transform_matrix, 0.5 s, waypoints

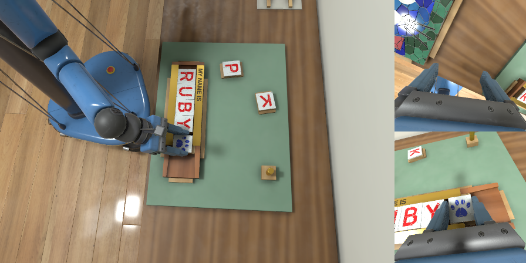R 359 -565 898, 69 -25 -68, -33 -94 1, 51. L 527 -51 973, 10 -7 -99, 1 -100 7, 94. Base. Camera 370 -814 1733, 5 31 -95, 96 -29 -5
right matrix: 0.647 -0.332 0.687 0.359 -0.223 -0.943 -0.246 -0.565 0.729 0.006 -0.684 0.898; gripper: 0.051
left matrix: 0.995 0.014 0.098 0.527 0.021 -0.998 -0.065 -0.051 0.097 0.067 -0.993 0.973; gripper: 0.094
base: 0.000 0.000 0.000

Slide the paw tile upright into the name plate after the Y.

right matrix: 0.647 -0.332 0.686 0.363 -0.223 -0.943 -0.246 -0.555 0.729 0.006 -0.684 0.898; gripper: 0.066
left matrix: 0.995 0.014 0.098 0.527 0.021 -0.998 -0.066 -0.051 0.097 0.067 -0.993 0.973
